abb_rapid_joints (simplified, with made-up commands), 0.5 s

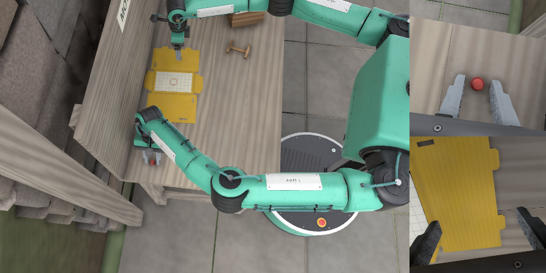R joints 82 16 -84 42 -96 86 10, 803 -199 56, -1 3 -100, 26 -97 -3, 97. L joints 88 20 -110 54 83 -89 -45, 750 282 19, -8 42 -91, 99 17 -1, 33. Torso joints 606. Base. Camera 491 543 1154, 8 -34 -94, -96 -29 2
T_ROB_R: MoveAbsJ [81.9,16.4,-83.9,41.6,-96.4,86.1,9.8], v10, fine, tool0;
T_ROB_R: g_MoveTo 97.4;
T_ROB_L: MoveAbsJ [87.8,19.8,-110.5,53.6,83.0,-89.1,-44.9], v10, fine, tool0;
T_ROB_L: g_MoveTo 32.5;
Set_torso [605.5];
Set_base [0.0,0.0,0.0];

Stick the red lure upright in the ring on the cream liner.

T_ROB_R: MoveAbsJ [82.2,16.7,-83.8,42.1,-96.3,86.5,10.0], v10, fine, tool0;
T_ROB_L: MoveAbsJ [88.7,20.2,-110.0,54.4,83.1,-90.2,-44.9], v10, fine, tool0;
T_ROB_L: g_MoveTo 9.2;
Set_base [0.0,0.1,0.0];
